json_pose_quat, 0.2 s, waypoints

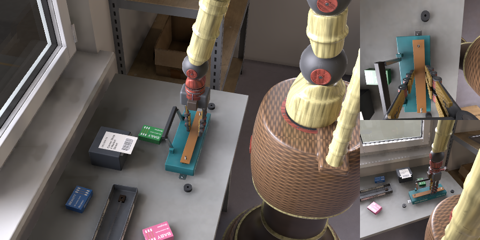R 399 -50 816, -1 0 -100, -100 8 1, 31. Camera 233 1126 2098, 13 -68 -72, -99 -17 -1
{"arm": {"position": [0.399, -0.050, 0.816], "rotation": [0.003, 0.677, -0.736, -0.001], "gripper": 0.031}}

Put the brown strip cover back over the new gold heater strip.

{"arm": {"position": [0.398, -0.050, 0.815], "gripper": 0.042}}
